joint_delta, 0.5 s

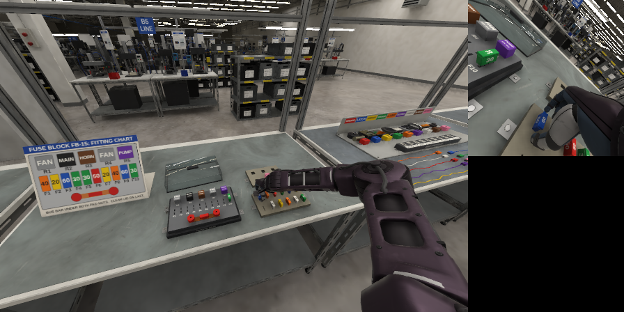R joints 91 50 -124 90 48 -34 70, 570 -255 38, 0 0 -100, 100 1 0, 27, tips 12 12 104, 12 66 105, 5 36 62, -8 34 55, -18 33 50. Torso joints 761. Base. Head -14 35. Camera 137 -25 599, 79 -20 -58, -25 -97 0

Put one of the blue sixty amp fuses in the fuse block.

R499500501501499500501490t500507500i500492500m500500500r500500500l500500500 B500500500 E499500
